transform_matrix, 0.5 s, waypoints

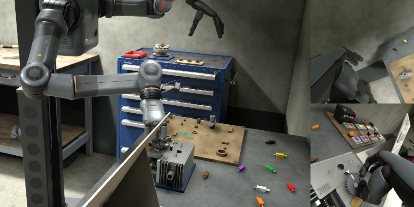R 467 -508 88, 3 -4 -100, 20 -98 5, 0, tips 16 35 107, 25 57 109, 6 45 64, -13 42 57. L 607 -12 363, 0 0 -100, -100 0 0, 96, tips 17 13 122, 29 -106 123, 6 -107 125, -18 -107 121. Base. Camera 523 -1417 522, -7 95 -32, 99 9 4
right matrix: 0.980 0.196 0.034 0.467 0.197 -0.980 -0.041 -0.508 0.026 0.047 -0.999 0.088; gripper: 0.000; thumb: 0.016 0.035 0.107; index: 0.025 0.057 0.109; middle: 0.006 0.045 0.064; ring: -0.013 0.042 0.057
left matrix: 0.000 -1.000 -0.001 0.607 -1.000 0.000 0.000 -0.012 0.000 0.001 -1.000 0.363; gripper: 0.096; thumb: 0.017 0.013 0.122; index: 0.029 -0.106 0.123; middle: 0.006 -0.107 0.125; ring: -0.018 -0.107 0.121
base: 0.000 0.000 0.000

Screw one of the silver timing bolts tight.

right matrix: 0.653 0.756 0.054 0.469 0.757 -0.653 -0.013 -0.510 0.025 0.049 -0.998 0.089; gripper: 0.003; thumb: 0.017 0.033 0.107; index: 0.025 0.060 0.109; middle: 0.006 0.044 0.064; ring: -0.014 0.042 0.057
left matrix: 0.000 -1.000 -0.001 0.606 -1.000 0.000 0.000 -0.012 0.000 0.001 -1.000 0.363
